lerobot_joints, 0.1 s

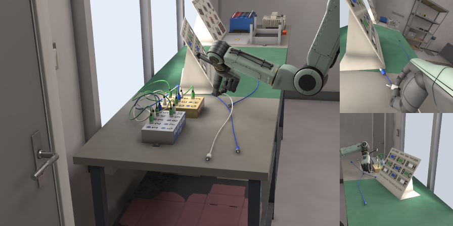R joints 15 12 96 -40 -99 99, 538 -260 29, 24 -12 -96, -46 -89 -1, 2, tips 22 38 128, 25 64 132, 8 54 75, -14 52 67. Torso joints 733. Base. Camera 274 1637 673, 23 -91 -35, -97 -23 -4
{"j1.pos": 14.5, "j2.pos": 11.8, "j3.pos": 95.8, "j4.pos": -39.7, "j5.pos": -99.3, "j6.pos": 98.8, "grip.pos": 2, "thumb_x.pos": 21.7, "thumb_y.pos": 38.1, "thumb_z.pos": 128.3, "index_x.pos": 24.8, "index_y.pos": 63.9, "index_z.pos": 132.1, "middle_x.pos": 7.9, "middle_y.pos": 54.1, "middle_z.pos": 75.4, "ring_x.pos": -14.2, "ring_y.pos": 52.1, "ring_z.pos": 67.4, "t1.pos": 733.0, "forward.pos": 0.0, "left.pos": 0.0, "turn_left.pos": 0.0}

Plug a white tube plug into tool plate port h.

{"j1.pos": 16.1, "j2.pos": 10.0, "j3.pos": 100.0, "j4.pos": -36.3, "j5.pos": -96.3, "j6.pos": 82.0, "grip.pos": 0, "thumb_x.pos": 23.7, "thumb_y.pos": 48.1, "thumb_z.pos": 123.8, "index_x.pos": 27.8, "index_y.pos": 50.4, "index_z.pos": 123.6, "middle_x.pos": 7.9, "middle_y.pos": 54.4, "middle_z.pos": 75.6, "ring_x.pos": -14.2, "ring_y.pos": 51.5, "ring_z.pos": 67.3, "t1.pos": 733.0, "forward.pos": 0.0, "left.pos": 0.0, "turn_left.pos": 0.0}
